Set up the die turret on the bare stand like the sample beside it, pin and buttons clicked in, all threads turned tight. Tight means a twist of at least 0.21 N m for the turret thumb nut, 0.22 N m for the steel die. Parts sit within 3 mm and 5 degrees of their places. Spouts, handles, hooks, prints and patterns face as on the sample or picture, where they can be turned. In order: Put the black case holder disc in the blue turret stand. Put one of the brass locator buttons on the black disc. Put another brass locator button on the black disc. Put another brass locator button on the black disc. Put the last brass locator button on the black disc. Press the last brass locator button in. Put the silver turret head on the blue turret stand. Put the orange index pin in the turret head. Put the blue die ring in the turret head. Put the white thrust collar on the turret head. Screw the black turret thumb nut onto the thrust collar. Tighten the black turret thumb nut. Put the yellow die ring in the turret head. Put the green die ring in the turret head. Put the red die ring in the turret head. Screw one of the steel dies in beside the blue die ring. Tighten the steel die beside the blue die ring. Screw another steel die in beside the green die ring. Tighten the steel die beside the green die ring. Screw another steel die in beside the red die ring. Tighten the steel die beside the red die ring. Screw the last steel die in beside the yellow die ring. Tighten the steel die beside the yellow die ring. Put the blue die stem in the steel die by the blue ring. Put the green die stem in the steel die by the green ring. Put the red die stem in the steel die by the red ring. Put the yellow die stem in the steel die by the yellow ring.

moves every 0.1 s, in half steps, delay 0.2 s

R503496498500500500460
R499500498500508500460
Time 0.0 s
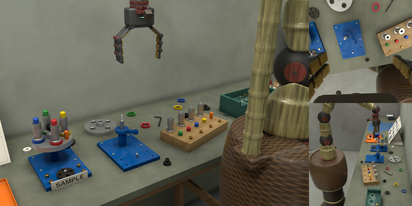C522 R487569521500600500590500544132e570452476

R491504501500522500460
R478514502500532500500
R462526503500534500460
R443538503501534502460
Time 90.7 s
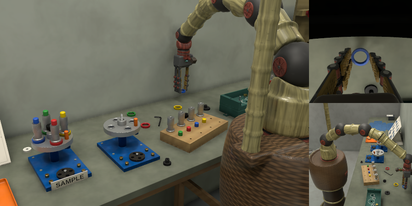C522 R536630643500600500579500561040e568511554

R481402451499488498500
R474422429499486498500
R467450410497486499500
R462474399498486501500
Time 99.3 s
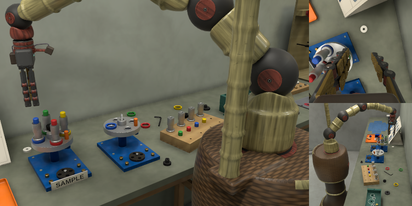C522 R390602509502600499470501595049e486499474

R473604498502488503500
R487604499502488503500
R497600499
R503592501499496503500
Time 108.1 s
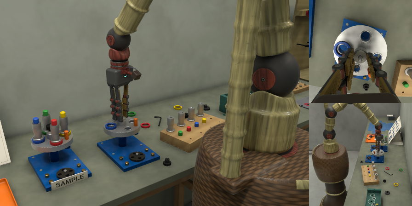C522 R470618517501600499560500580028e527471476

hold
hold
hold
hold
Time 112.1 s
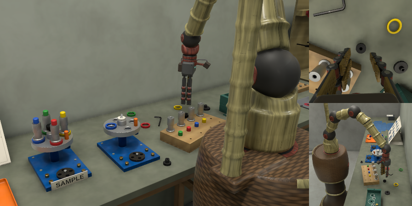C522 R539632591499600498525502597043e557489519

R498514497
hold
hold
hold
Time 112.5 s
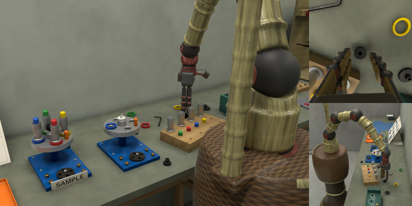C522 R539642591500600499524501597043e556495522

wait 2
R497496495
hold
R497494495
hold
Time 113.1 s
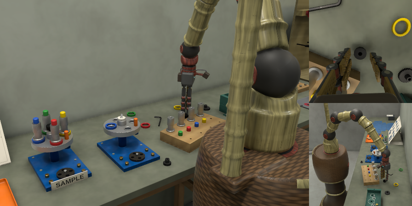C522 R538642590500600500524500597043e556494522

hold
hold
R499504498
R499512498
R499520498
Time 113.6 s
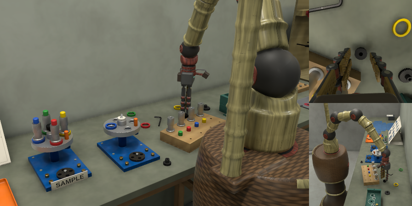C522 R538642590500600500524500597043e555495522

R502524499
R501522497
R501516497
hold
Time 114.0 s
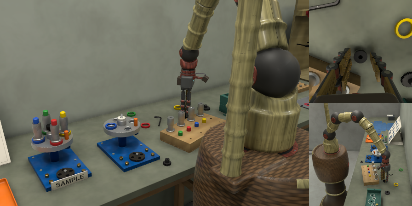C522 R538647590500600499524501597043e555498524

hold
hold
hold
R499498498500500500460
R499498498500500500460
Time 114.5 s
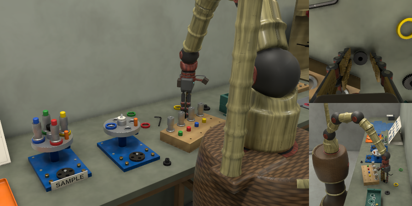C522 R538648591500600500524500597043e555499524

R501496497500500500460
hold
R500496496500500500460
R498496497500500500464
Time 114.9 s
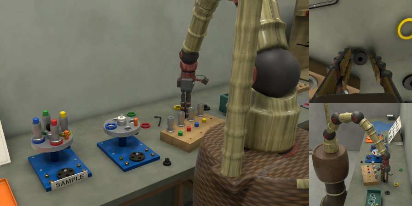C522 R538648591500600499524501597036e555499524

R499496498
hold
hold
hold
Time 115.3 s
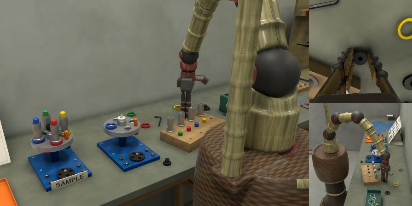C522 R538648591500600499524501597030e555499524

R501494497
R501484497
R501468497
R499440498
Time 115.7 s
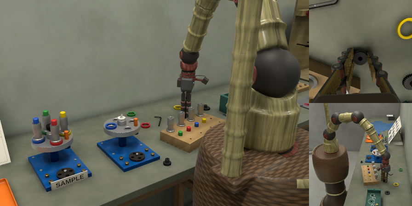C522 R538647591500600499524501597030e555498524

R498416497500498500500
R495398492500486500500
R489394486500472500500
R477402474500464500500
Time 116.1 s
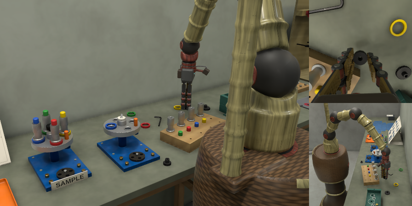C522 R538635590500600500522500597030e556492520

R466418460497462499500
R453438447497460499500
R442454437500460500500
R432470425500462500500
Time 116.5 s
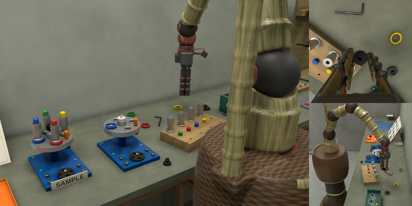C522 R531615583500600500493500600030e555477507

R425476418498462501500
R423480416498464501500
R423482416498466501500
R422484414498468501500
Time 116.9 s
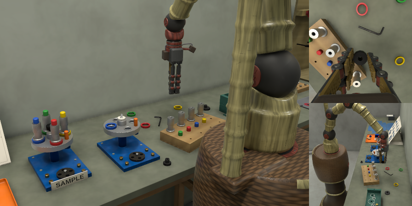C522 R516610567500600500466500594030e549470495

R422484414498468501500
R425482415498468501500
R425482415498468501500
R423484416498466501500
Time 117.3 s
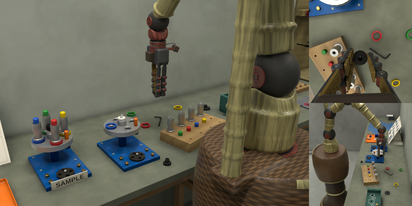C522 R499607548501600500445500583030e544466485

R425486418498466501500
R427490421498464501500
R430492423497462502500
R439498432497460502500
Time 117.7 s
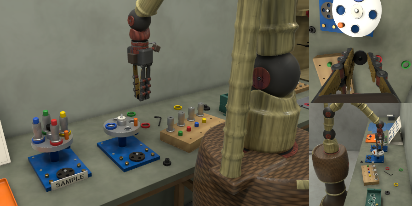C522 R483604531501600501425501567030e538464476

R449504445499460503500
R462512458499462503500
R474516469498464501500
R488520484498472501500
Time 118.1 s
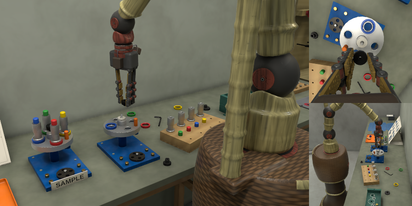C522 R473605519501600500411501545030e534465472

R497520495498480501500
R502510499
hold
R503496498501500502500
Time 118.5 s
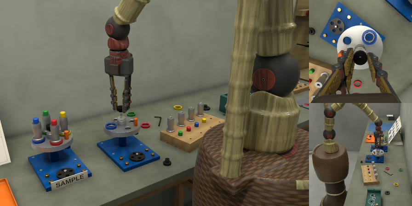C522 R470610517501600499404501528030e531467472

hold
hold
hold
hold
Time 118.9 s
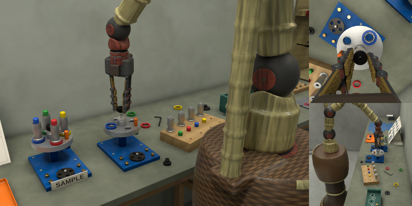C522 R470610516500600500404500528030e531467472

R506498501
hold
R506496501
hold
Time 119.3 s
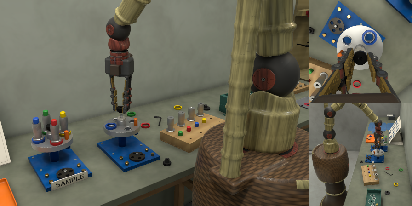C522 R470610517500600499404500528030e531467472

hold
hold
R503502498
R504508500500502500500
R504510500500516500500
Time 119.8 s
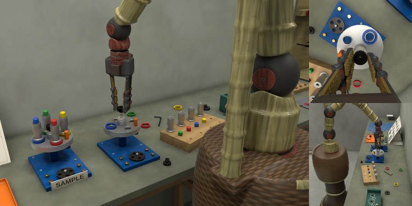C522 R470610517500600500404500528030e531467472

R504508500500530500500
R505508497500536500500
R505506497500538500500
R504508500500538500500
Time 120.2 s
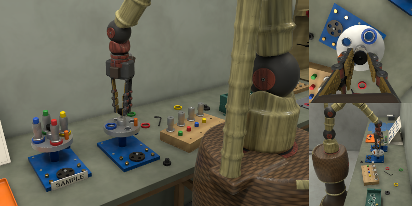C522 R470613517500600499410500544030e530468473

R503510501500534500500
R503506501500522500500
hold
hold
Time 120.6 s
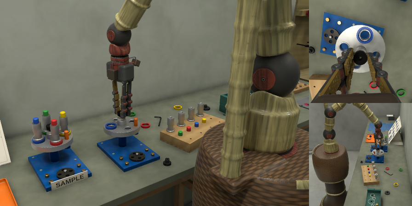C522 R470614517500600500423500564030e529469474

R503500501500546500500
R504500500500590500500
R504500500500610500500
R504500500500612500500
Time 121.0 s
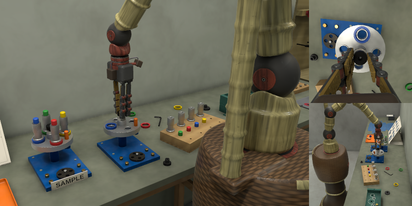C522 R470614517500600500447500585030e529469474

R504500500500612500500
R504500500500612500500
R503500498500612500500
R503500498500612500500
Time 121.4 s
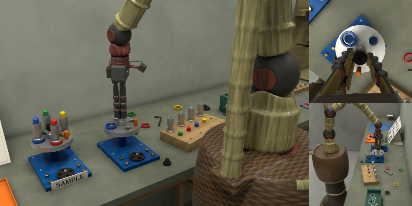C522 R470614517500600500516500599030e529469474

R503500498500614500500
R503500498500614500500
R503500498500612500500
R502500499500612500500
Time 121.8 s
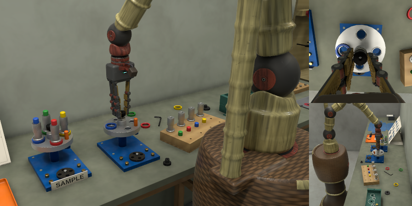C522 R470614517500600500583500555030e529469474

R502500499500612500500
R502500499500612500500
R502500499500612500500
R502498499500612500500
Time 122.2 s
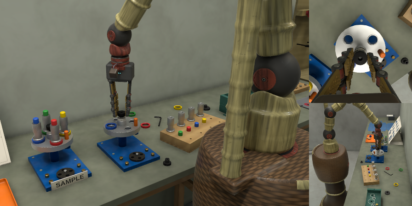C522 R470615517500600500595500468030e529469474

R502498499500612500500
R502498499500614500500
R503498501500614500500
R503498501500612500500
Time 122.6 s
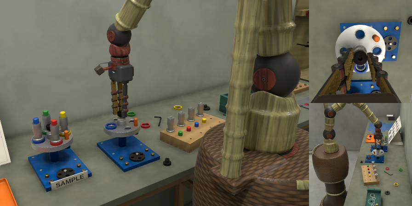C522 R470615516500600500550500413030e529469474

R503498501500612500500
R503498501500604500500
R503498501500568500500
hold
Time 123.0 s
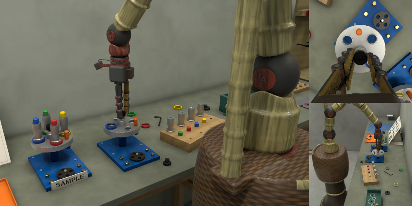C522 R470615516500600500463500407030e529469474

hold
hold
R504498500500500500510
hold
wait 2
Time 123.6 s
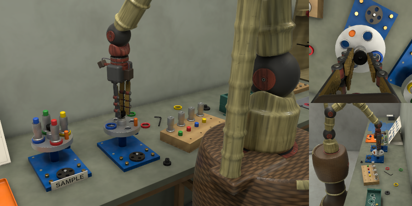C522 R470615516500600500452500412030e529469474

hold
hold
R502496499500476500500
R502496499500434500500
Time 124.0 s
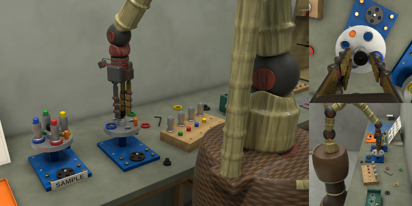C522 R470615517501600500453500412040e529469474

R502496499500402500500
R503496501498392501500
R504496500498392501500
R504496500500392500500
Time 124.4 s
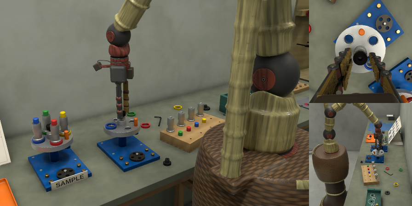C522 R470615516501600500512500401040e528469474

R503496498500392500500
R502496499500390500500
R503496501500390500500
R503496501498392501500
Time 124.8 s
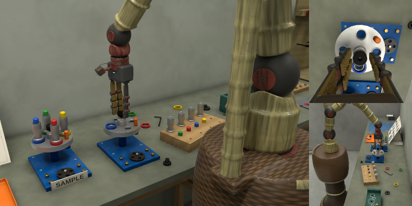C522 R470615516501600500572499431040e529469474

R503498501498392501500
R503498501500392500500
R504496500500392500500
R503496498500390500500
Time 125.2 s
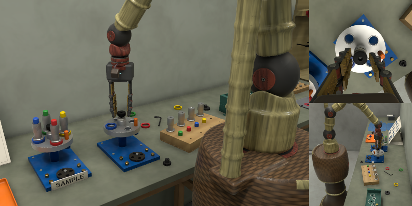C522 R470615517500600500599500514040e529469474

R503496501500390500500
R503496501500392500500
R503496501500392500500
R502498499500392500500
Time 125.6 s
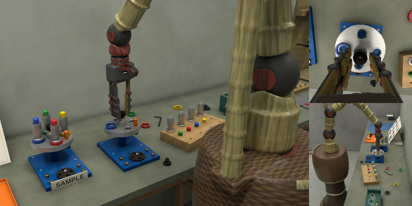C522 R470615517501600500567500574040e529469474

R502498499498392501500
R502496499498390501500
R503496501500390500500
R503496501501392502500
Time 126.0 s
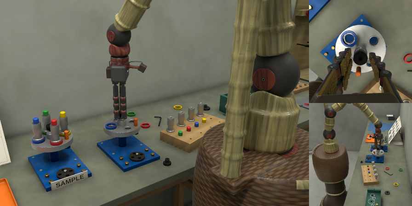C522 R470615517500600499494501600040e528469474

R503496498501392502500
R503496498500392500500
R502496499500392500500
R500498500500390500500
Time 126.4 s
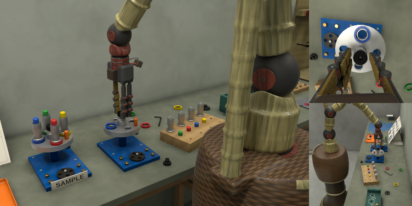C522 R470615517500600500424500565040e529469474

R503498501500390500500
R503496498500392500500
R503496498500392500500
R503496498500392500500
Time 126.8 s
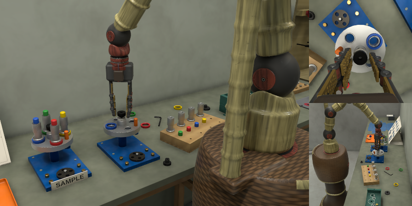C522 R470615517501600500400501491040e528469474

R504496500498414501500
R503496501498458501500
hold
R502496499500500500500
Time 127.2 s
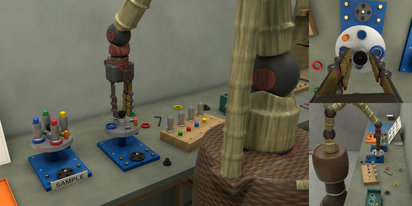C522 R470615517500600499428500430040e529469474

hold
R503496498501500502460
hold
R504498500500500500500
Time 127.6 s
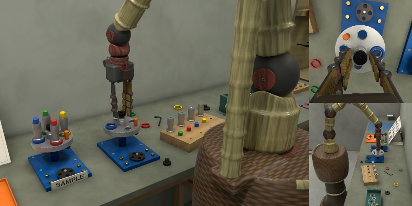C522 R470615516500600499429500430040e529469474

hold
hold
hold
hold
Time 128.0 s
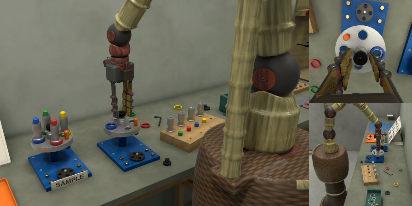C522 R470615517500600499429500430040e529469474

hold
hold
hold
hold
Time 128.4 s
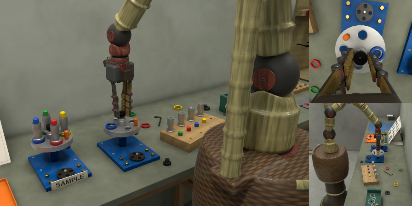C522 R470615516500600499429500430031e529469474

hold
hold
hold
R503496501500524500500
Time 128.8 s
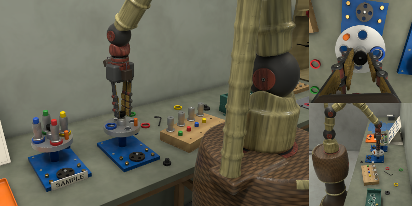C522 R470615516500600499429500430030e529469474

R503496501500566500500
R503496501500596500500
R503496501500606500500
R503496501502608499500
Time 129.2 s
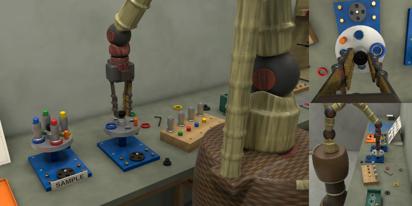C522 R470615516500600499407500464030e529469474

R503496501502610499500
R503496501500610500500
R503496501500608500500
R504496500500608500500
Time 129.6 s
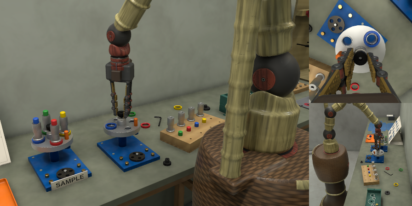C522 R470615517500600499409500542030e529469474

R504496500500610500500
R504496500500610500500
R504496500500608500500
R504496500500608500500
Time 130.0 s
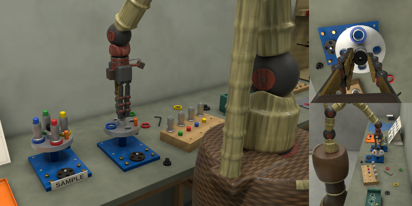C522 R470615517500600499467500594030e529469474

R504496500500608500500
R504496500499608498500
R504496500499610498500
R506496498500610500500
